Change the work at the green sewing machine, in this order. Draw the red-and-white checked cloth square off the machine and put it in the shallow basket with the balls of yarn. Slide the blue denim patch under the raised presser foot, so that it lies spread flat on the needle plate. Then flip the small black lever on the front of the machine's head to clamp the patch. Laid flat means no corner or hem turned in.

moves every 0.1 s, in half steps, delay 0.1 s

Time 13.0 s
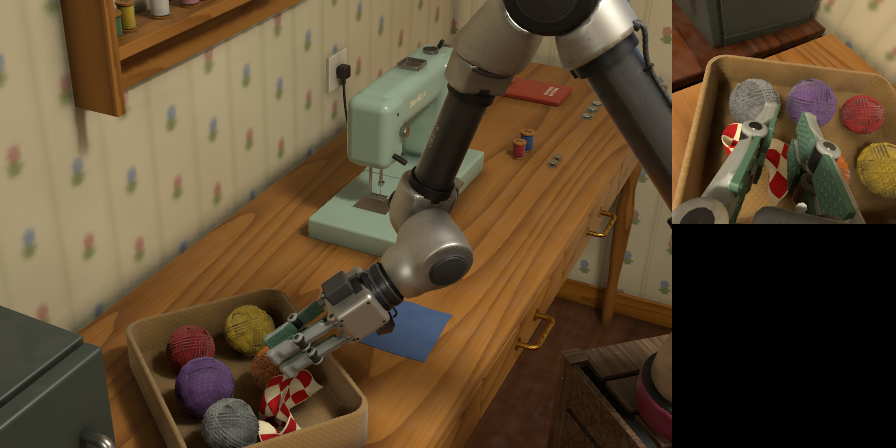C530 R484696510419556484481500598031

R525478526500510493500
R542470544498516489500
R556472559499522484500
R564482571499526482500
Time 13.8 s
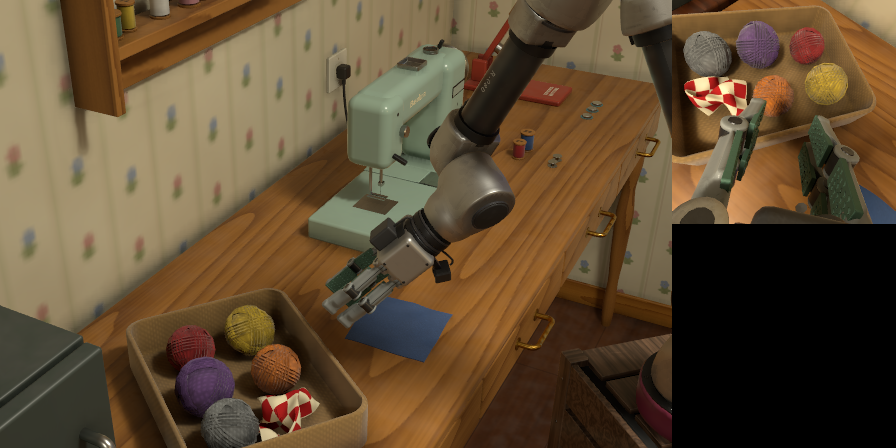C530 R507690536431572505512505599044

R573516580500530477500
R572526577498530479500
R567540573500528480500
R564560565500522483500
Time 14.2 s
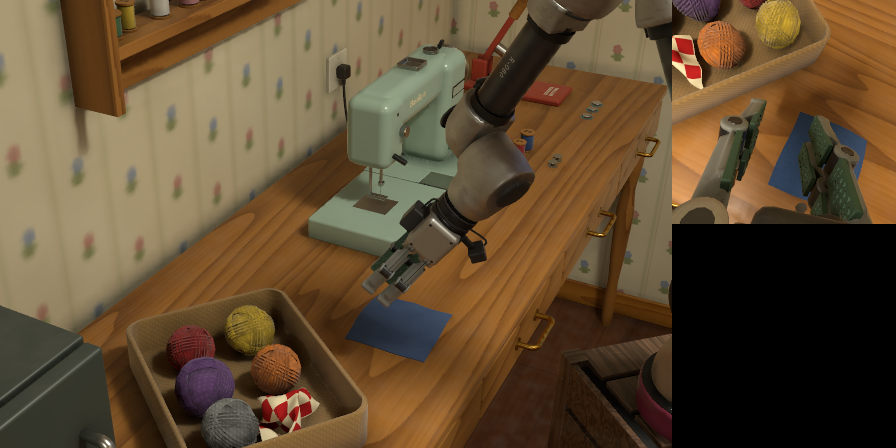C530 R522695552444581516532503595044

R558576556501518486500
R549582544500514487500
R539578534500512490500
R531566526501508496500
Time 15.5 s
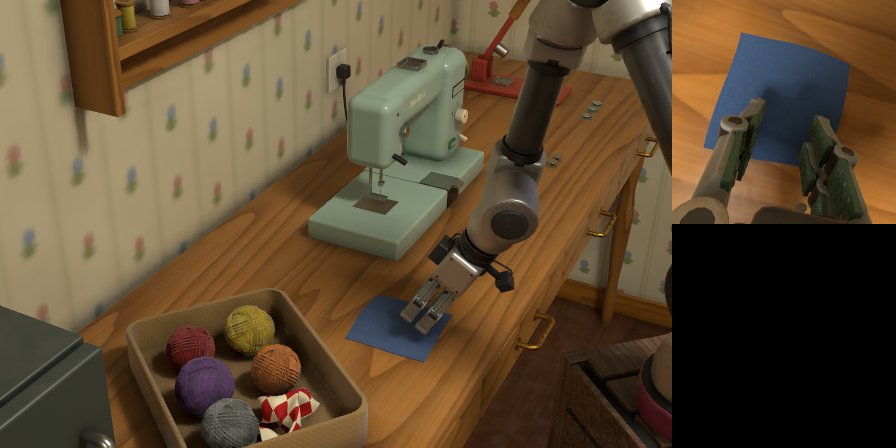C530 R536718566455587522544499590044

R495510496500492500500
R498510496
R498512496
R500512497
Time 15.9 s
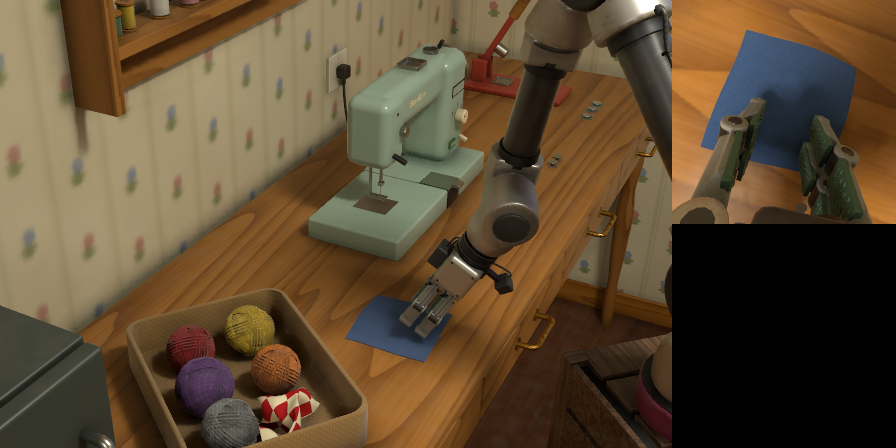C530 R535720566454587520540500592044

R500512497
R500510497
R500512497
R501512496
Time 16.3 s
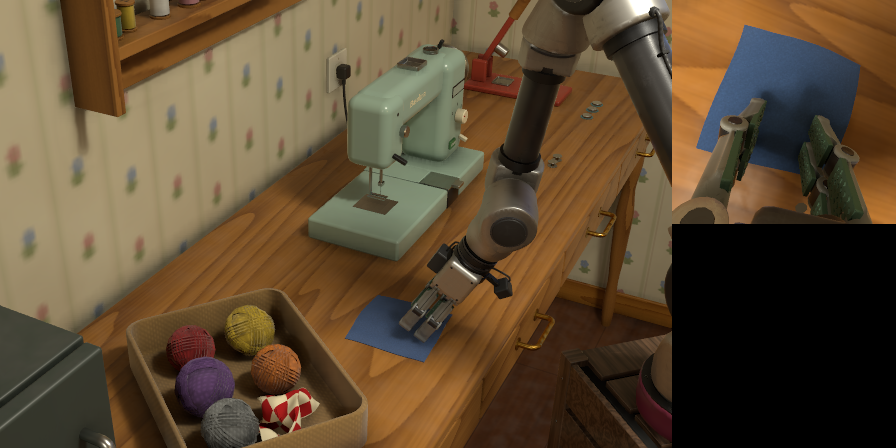C530 R535722566454587520540500592044

R500502497
hold
hold
R498502496
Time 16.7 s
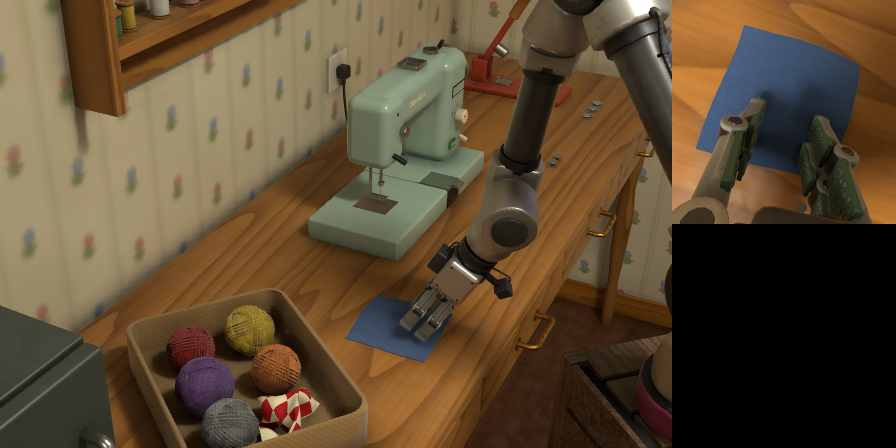C530 R535722566454587520540500592044

hold
hold
R501504496500500500494
R502506494500500500490
R504506495500500500490
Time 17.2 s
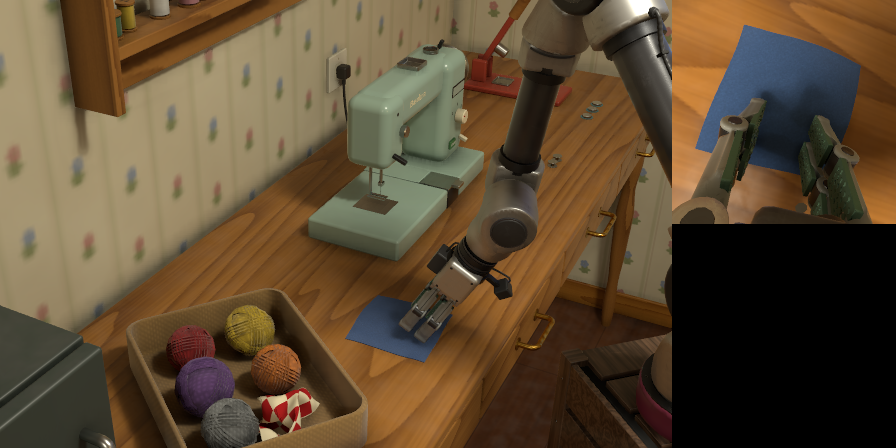C530 R536722566454587520540500592045

R504506495500500500490
R500506497500500500490
R498506496500500500490
R498506496500500500490
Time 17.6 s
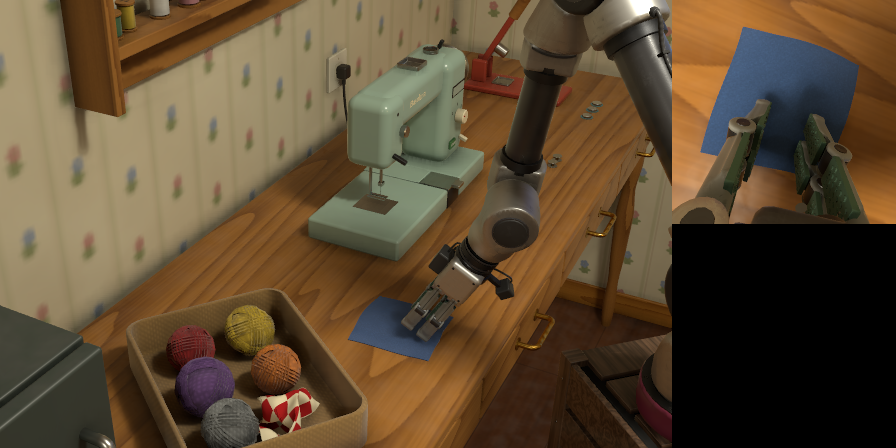C530 R536721566454586520540500592035

R500506497500500500490
R500506497500500500490
R498508496500500500490
R498508496500500500490
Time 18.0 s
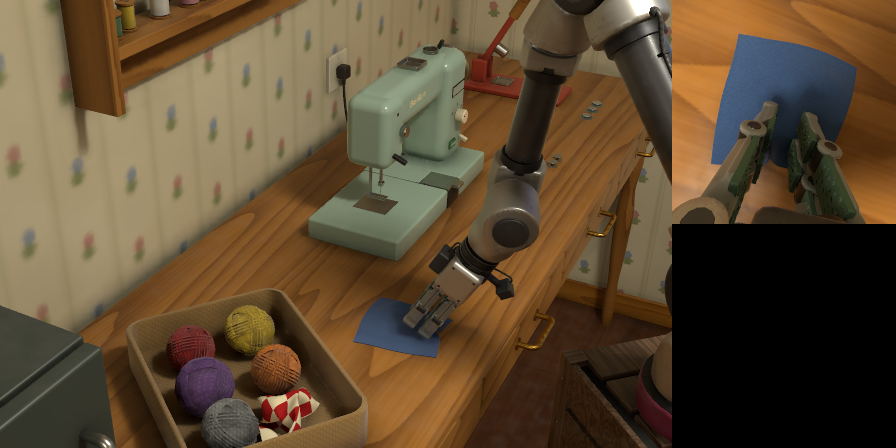C530 R536722566454586520540500592017

R500506497500500500491
R500506497500500500493
R497506498
hold
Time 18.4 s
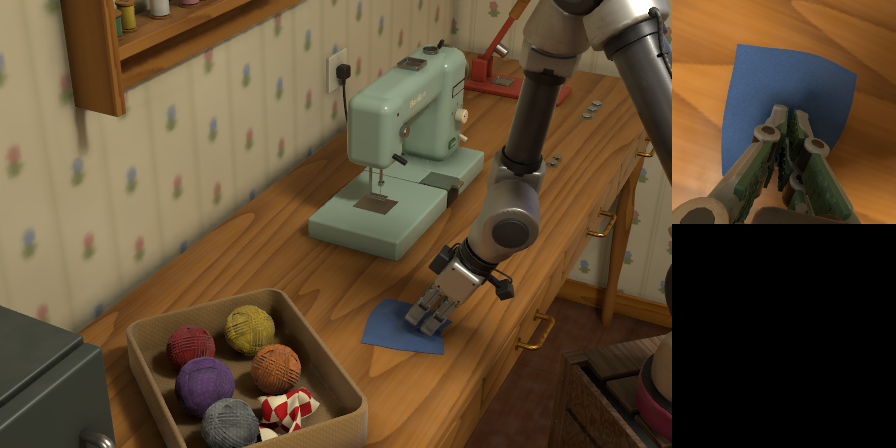C530 R536722566454587520540500592005

hold
R494482501500498500500
R494456505500494500500
R493430510502490501495
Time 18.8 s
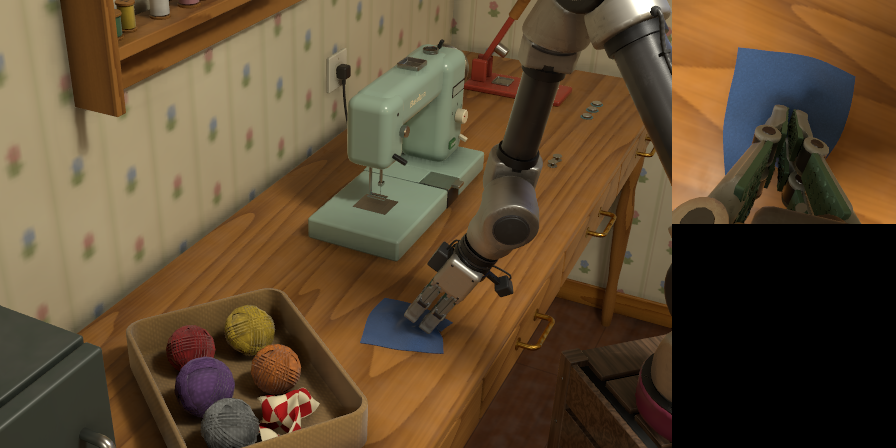C530 R535717566454587519538500593004

R492418514500488500500
R489412522501488498500
R487412528501490498500
R480416540501494498500
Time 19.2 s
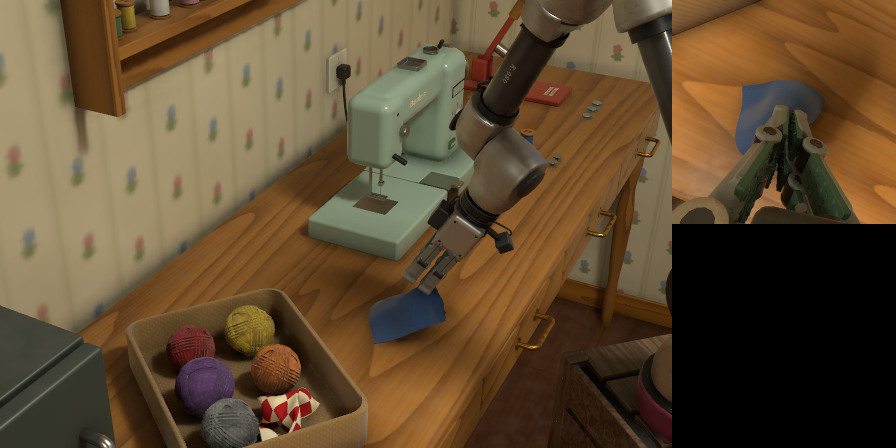C530 R534700571451586514529501596002

R475424556
R471438576503504500500
R466450592503510500500
R463458600503514500500
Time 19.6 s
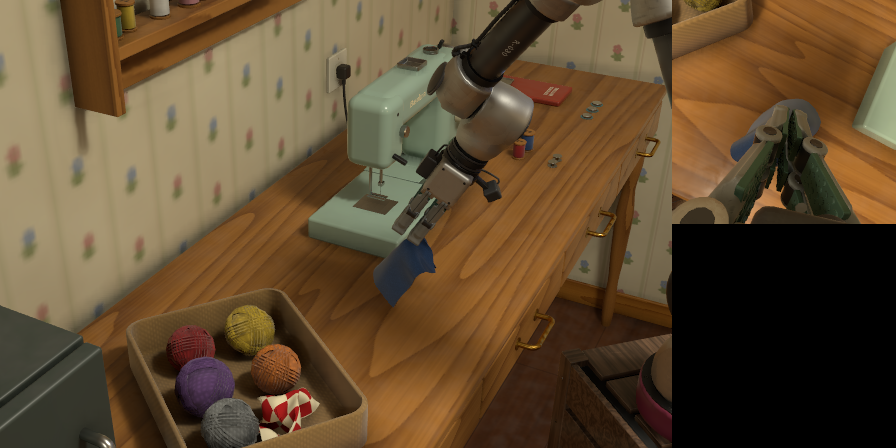C530 R529686586452587515531501595002

R463466600503518500500
R465476596502524501500
R466486595502528501500
R466494592503530500500
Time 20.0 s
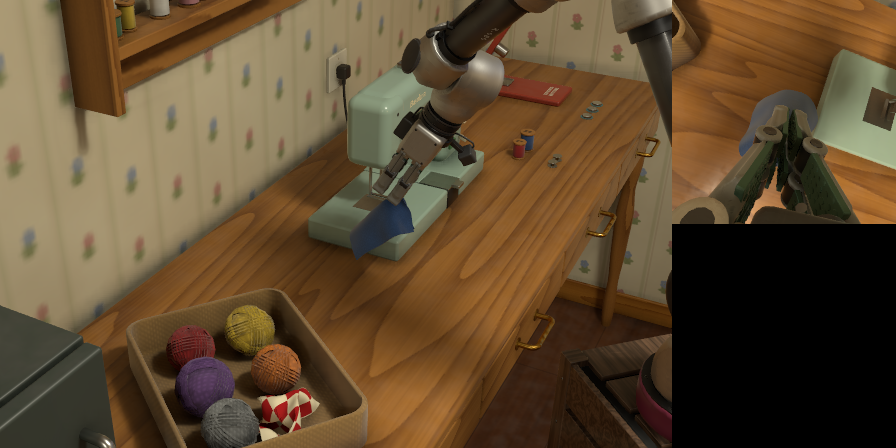C530 R522681607455587522545501589002

R464500588503532500500
R460506580503526500500
R454510571503520502500
R447514560
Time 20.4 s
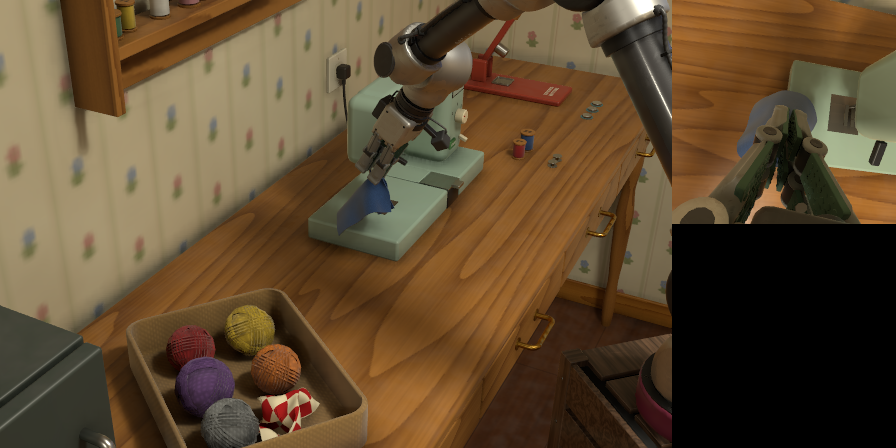C530 R515681623460587529559500581002

R445516554
R451522546503502500500
R464530535
R493534512
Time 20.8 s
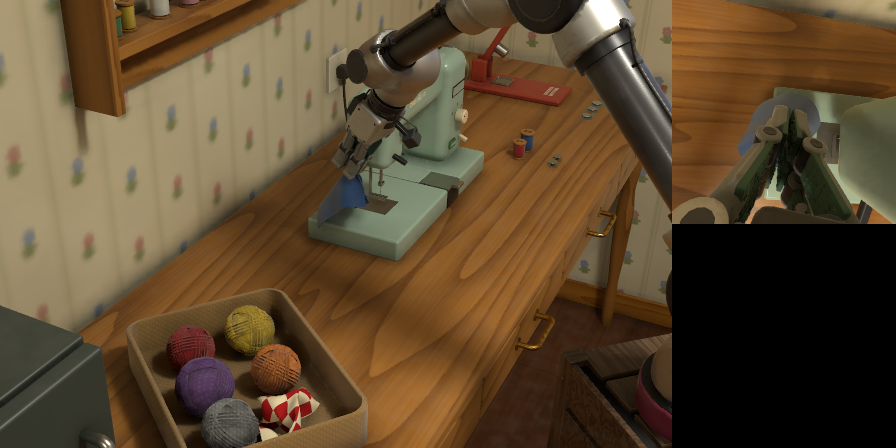C530 R504687635461587531562500578002

R522536491
R545526476
R556520469
R561516468
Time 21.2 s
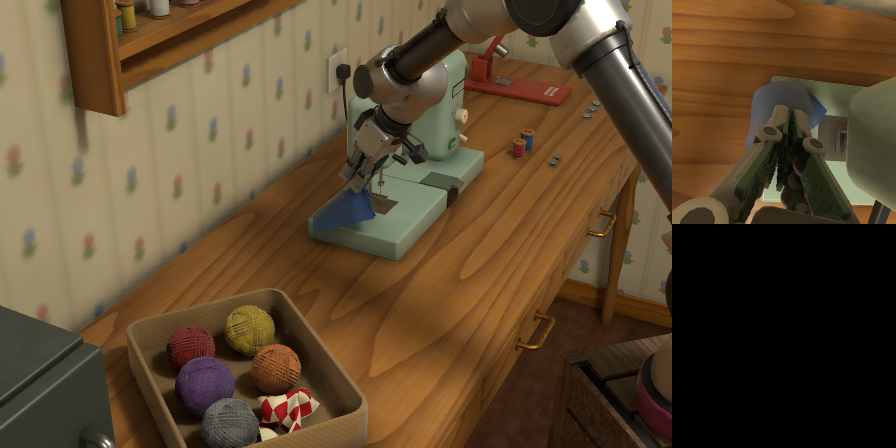C530 R512693632460586532562500578002

R560516473
R557514480
R554512488
R552514494
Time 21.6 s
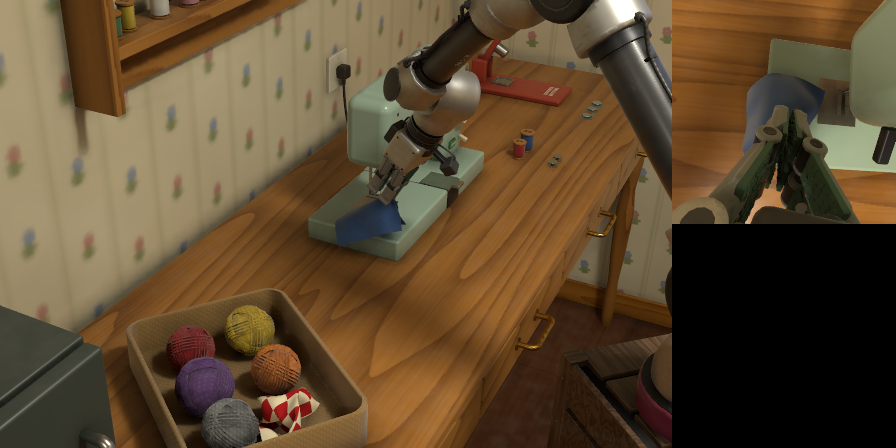C530 R525696628461586532562500578002

R546518495
R523526492
R498536489
R484540488
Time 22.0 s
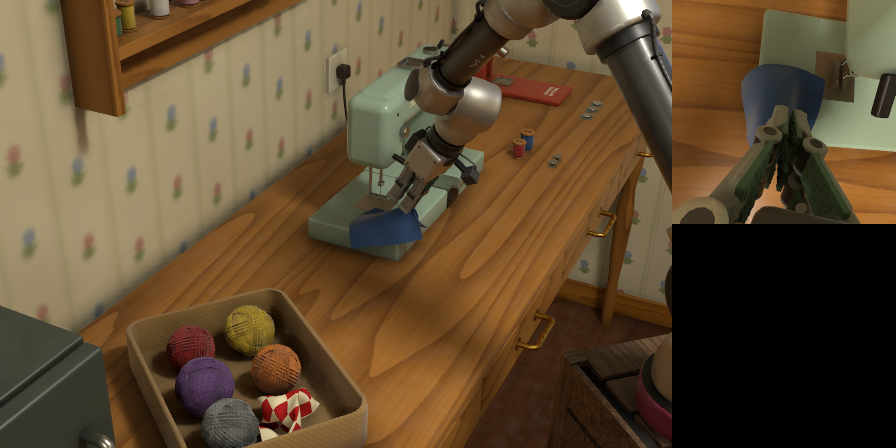C530 R530701627461586531562500578002

R481534488
R486518492
R494506495
hold
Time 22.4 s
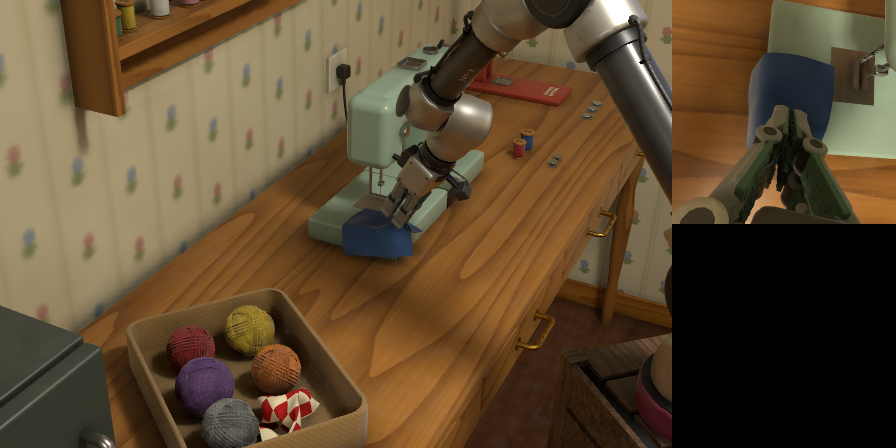C530 R527706626461586532562500578002

hold
hold
hold
R498500499
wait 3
R498506506
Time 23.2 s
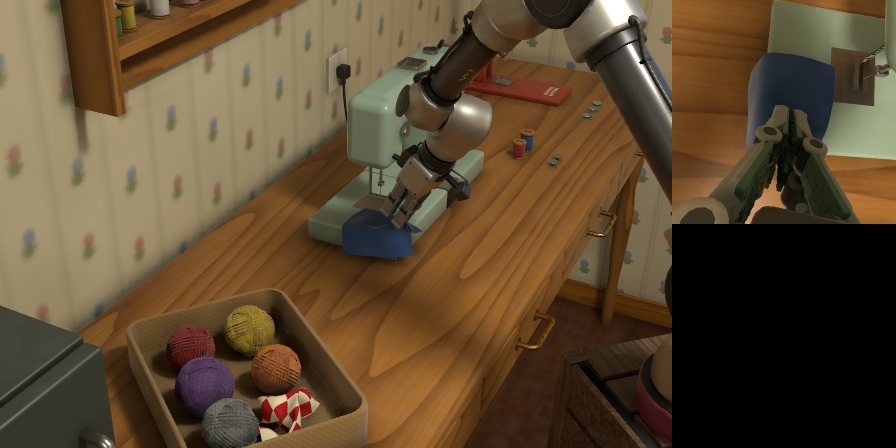C530 R527706626461586531562500578002

R498512513
R498514519
R497510520
R497510520
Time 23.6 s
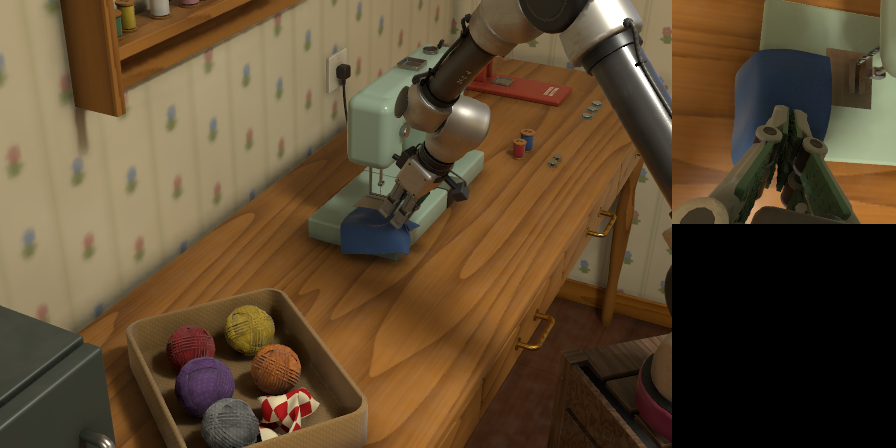C530 R527708630461587531562500578002

R498508519
R500508510
R499510502500500500513
hold
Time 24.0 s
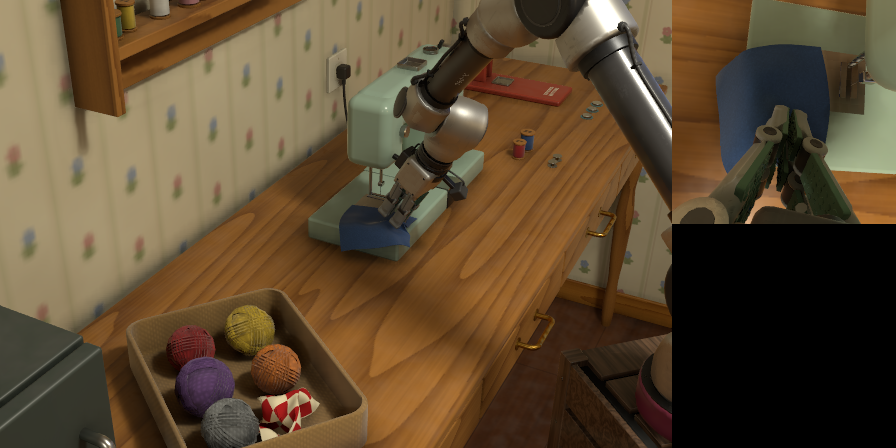C530 R527710633461587531562500578002

R500504497500500500529
R500504497
R498502499500500500540
R500504497500500500524
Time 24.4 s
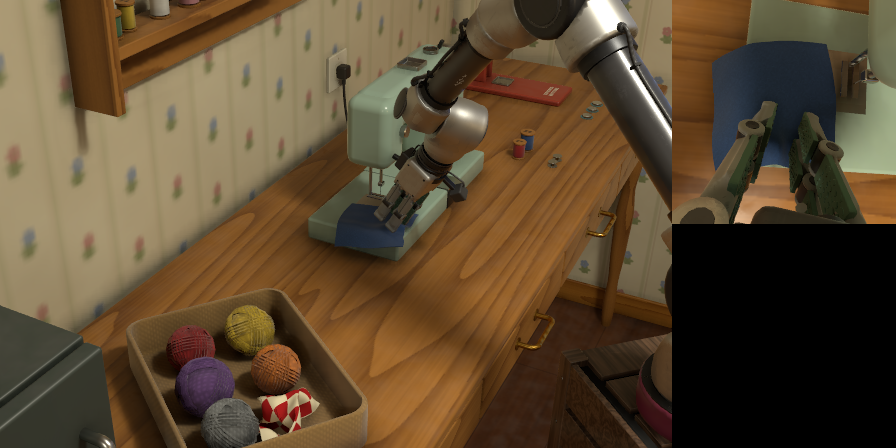C530 R527710633461587531562500578035

R500504497500500500515
R498504496
hold
hold
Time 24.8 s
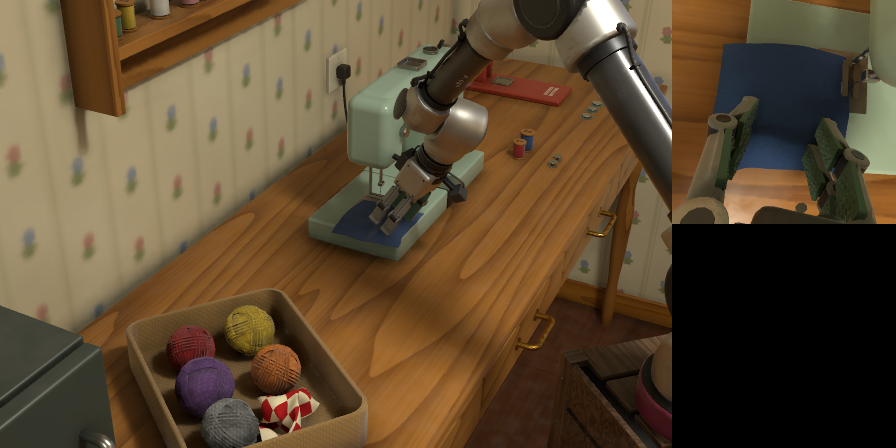C530 R527710633461587531562500578057

R500504497
hold
hold
R497504498
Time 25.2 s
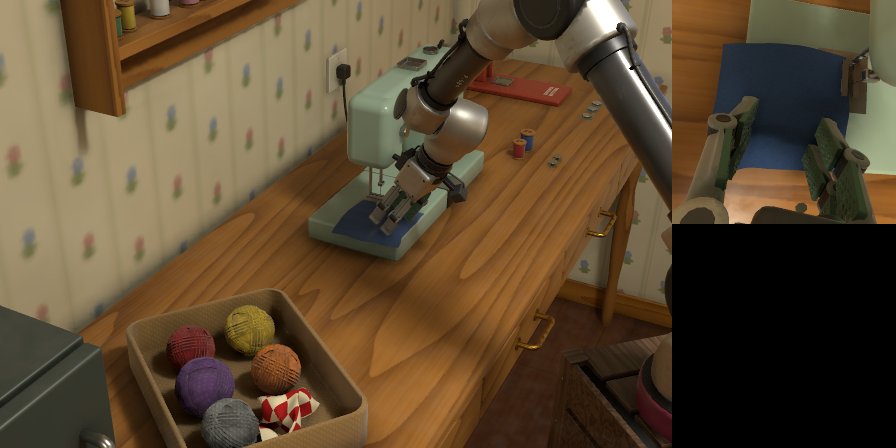C530 R527710633461587531562500578057

hold
hold
hold
R502504504504498505500
R504504511507496510500
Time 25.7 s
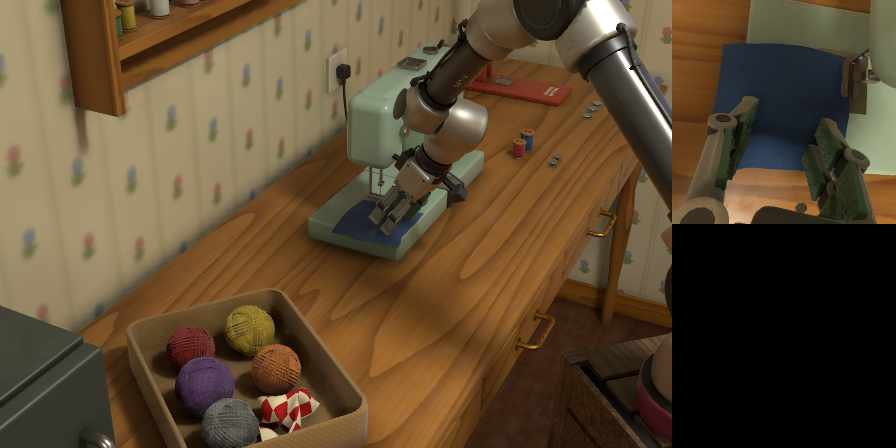C530 R527710633461586531562500578057

R508504516508494513500
R507504518509492514500
R506504519509492514500
R506502519509492514500
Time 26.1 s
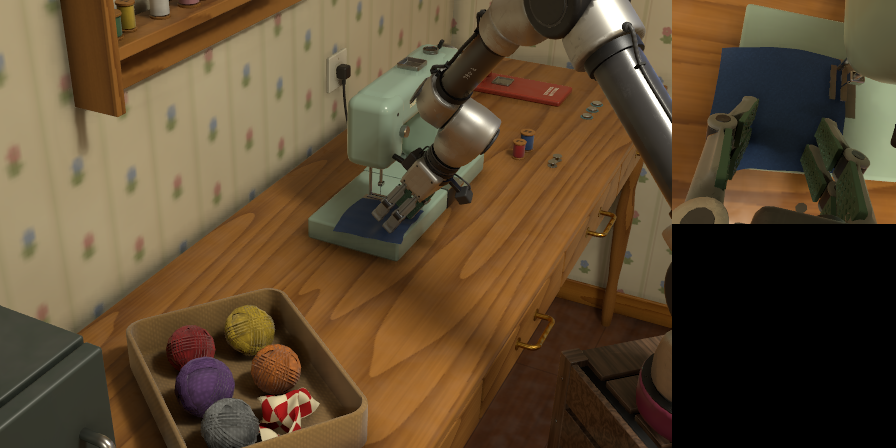C530 R529710636451580534559501581058

R507504520509492514500
R509502522511492516500
R508502523511492516500
R510502527510494513500
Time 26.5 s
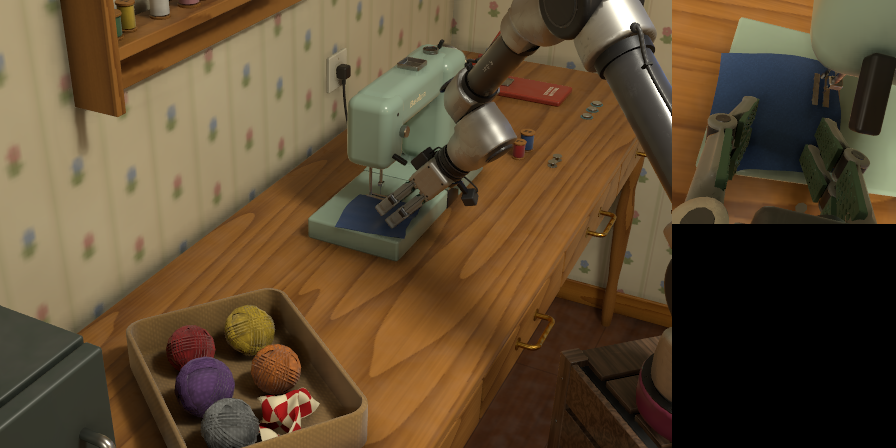C530 R530710641442573537554501584057

R510502530510494513500
R510502533511492516500
R510502533509492514500
R511504528509494512500
